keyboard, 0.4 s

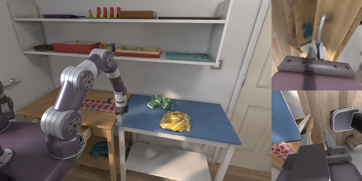R -88 601 816, 0 100 1, -23 1 -97, 52. L -658 823 832, 20 58 79, 14 -82 56, 12. Base. Camera 1537, 0 42 91, 100 -1 0

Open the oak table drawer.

L> a7 s31 x12
